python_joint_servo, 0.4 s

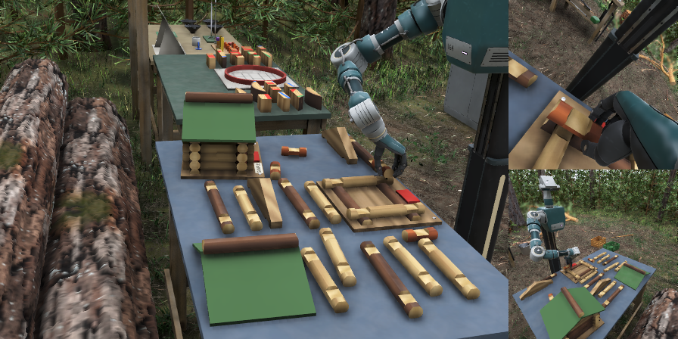R joints 51 25 -94 100 87 -85 -105, 265 -1 73, 0 1 -100, -100 0 0, 27, tips 15 26 124, 21 68 126, 4 69 125, -13 61 122, -27 63 109. Torso joints 849. Base. Camera 1070 1497 789, -22 -89 -41, -97 23 4
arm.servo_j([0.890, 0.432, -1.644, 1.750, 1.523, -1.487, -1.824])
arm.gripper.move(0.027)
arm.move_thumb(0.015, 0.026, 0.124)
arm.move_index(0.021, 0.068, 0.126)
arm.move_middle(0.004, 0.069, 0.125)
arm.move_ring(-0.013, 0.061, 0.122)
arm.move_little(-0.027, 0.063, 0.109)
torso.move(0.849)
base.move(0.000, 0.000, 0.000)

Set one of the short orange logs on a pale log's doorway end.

arm.servo_j([0.886, 0.428, -1.647, 1.736, 1.521, -1.487, -1.831])
arm.gripper.move(0.013)
arm.move_thumb(0.017, 0.046, 0.118)
arm.move_index(0.021, 0.054, 0.122)
arm.move_middle(0.004, 0.060, 0.123)
